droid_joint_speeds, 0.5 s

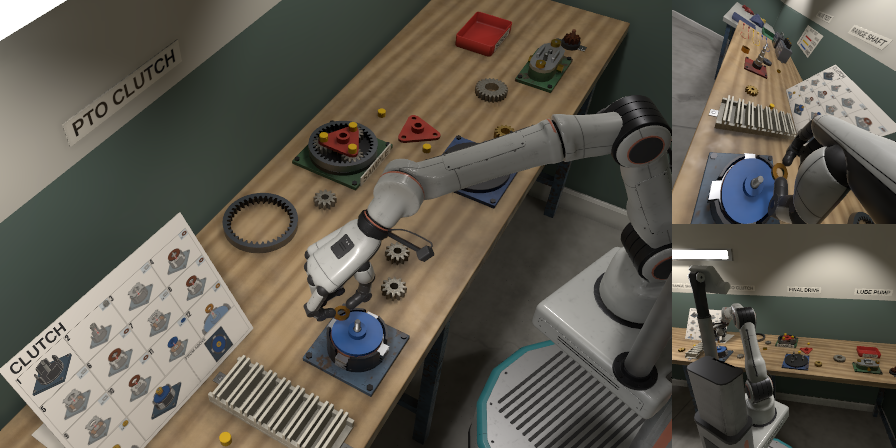R joints -59 18 89 8 45 -43, 347 617 108, 0 1 -100, 19 98 1, 12, tips 25 42 155, 25 86 157, 9 64 89, -14 60 80, -31 60 72. Torso joints 399. Base. Camera -320 1146 1275, 54 -42 -73, -62 -79 0

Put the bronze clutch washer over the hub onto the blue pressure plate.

[-0.01, 0.01, -0.02, -0.01, 0.01, 0.01, 1.00, 0.000, 0.000, 0.000, 0.000, 0.000, 0.000, 0.000, 0.000, 0.000, 0.000, 0.000, 0.000, 0.000, 0.000, 0.000, 0.000, 0.000, 0.000, 0.000]
